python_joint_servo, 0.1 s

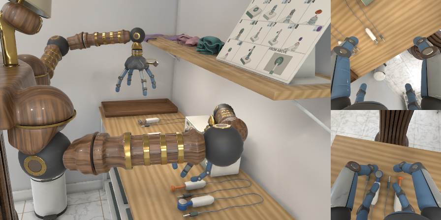R joints 32 96 -99 87 125 -100 9, 601 -130 949, -56 3 -83, 60 71 -38, 66, tips 0 -43 178, 43 0 179, 0 43 179, -43 0 179. L joints 70 110 -79 97 111 -98 120, 638 451 1148, 0 0 -100, 0 -100 0, 195, tips 0 110 179, 110 0 179, 0 -110 179, -110 0 179. Torso joints 223. Base. Camera 27 -926 1559, 48 81 -34, 87 -49 5
right.servo_j([0.565, 1.680, -1.728, 1.516, 2.187, -1.749, 0.163])
right.gripper.move(0.066)
right.move_thumb(0.000, -0.043, 0.178)
right.move_index(0.043, 0.000, 0.179)
right.move_middle(0.000, 0.043, 0.179)
right.move_ring(-0.043, 0.000, 0.179)
left.servo_j([1.222, 1.912, -1.371, 1.686, 1.936, -1.716, 2.096])
left.gripper.move(0.195)
left.move_thumb(0.000, 0.110, 0.179)
left.move_index(0.110, 0.000, 0.179)
left.move_middle(0.000, -0.110, 0.179)
left.move_ring(-0.110, 0.000, 0.179)
torso.move(0.223)
base.move(0.000, 0.000, 0.000)

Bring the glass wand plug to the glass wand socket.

right.servo_j([0.524, 1.623, -1.763, 1.405, 2.198, -1.737, 0.204])
right.move_ring(-0.042, 0.000, 0.179)
left.servo_j([1.225, 1.905, -1.377, 1.696, 1.929, -1.708, 2.100])
torso.move(0.230)
base.move(0.000, 0.000, -0.001)
